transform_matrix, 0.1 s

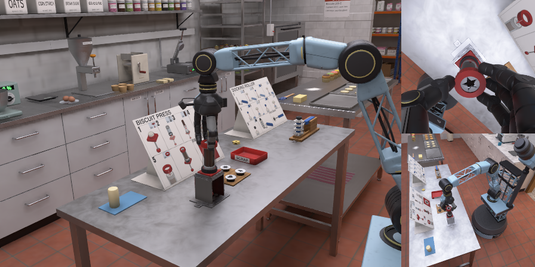R 708 115 226, 1 0 -100, 61 -79 0, 52, tips 0 -35 175, 30 26 176, 0 40 178, -30 28 177. Base. Camera 124 1245 661, 46 -84 -30, -88 -47 -3
matrix: 0.790 0.612 0.009 0.708 0.612 -0.791 0.001 0.115 0.008 0.005 -1.000 0.226; gripper: 0.052; thumb: 0.000 -0.035 0.175; index: 0.030 0.026 0.176; middle: 0.000 0.040 0.178; ring: -0.030 0.028 0.177
base: 0.000 0.000 0.000

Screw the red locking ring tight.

matrix: 0.957 0.288 0.003 0.710 0.288 -0.957 0.004 0.115 0.004 -0.003 -1.000 0.225; gripper: 0.037; thumb: 0.000 -0.025 0.172; middle: 0.000 0.027 0.176; ring: -0.030 0.025 0.176
